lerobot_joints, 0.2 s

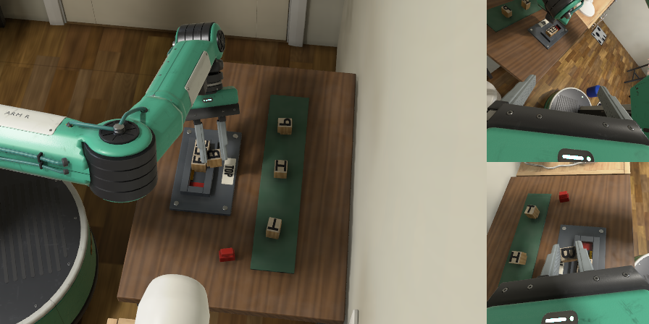R joints 97 33 -113 98 -103 111 157, 583 -300 79, -6 -70 -71, -100 9 0, 27. L joints 59 32 -39 107 -75 88 -7, 523 56 240, -18 -75 -63, -92 -9 38, 110. Torso joints 579. Base. Camera 425 -1118 1340, 14 52 -84, 97 -25 1
{"right_j1.pos": 97.2, "right_j2.pos": 33.4, "right_j3.pos": -113.3, "right_j4.pos": 97.7, "right_j5.pos": -103.4, "right_j6.pos": 111.3, "right_j7.pos": 157.4, "right_grip.pos": 24, "left_j1.pos": 59.2, "left_j2.pos": 31.7, "left_j3.pos": -38.5, "left_j4.pos": 107.0, "left_j5.pos": -75.3, "left_j6.pos": 88.2, "left_j7.pos": -6.7, "left_grip.pos": 100, "t1.pos": 579.1, "forward.pos": 0.0, "left.pos": 0.0, "turn_left.pos": 0.0}

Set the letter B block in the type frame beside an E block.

{"right_j1.pos": 99.2, "right_j2.pos": 33.2, "right_j3.pos": -116.4, "right_j4.pos": 97.5, "right_j5.pos": -96.1, "right_j6.pos": 111.0, "right_j7.pos": 165.3, "right_grip.pos": 0, "left_j1.pos": 59.2, "left_j2.pos": 31.7, "left_j3.pos": -38.5, "left_j4.pos": 106.9, "left_j5.pos": -75.3, "left_j6.pos": 88.2, "left_j7.pos": -6.7, "left_grip.pos": 100, "t1.pos": 579.2, "forward.pos": 0.2, "left.pos": 0.1, "turn_left.pos": 0.0}
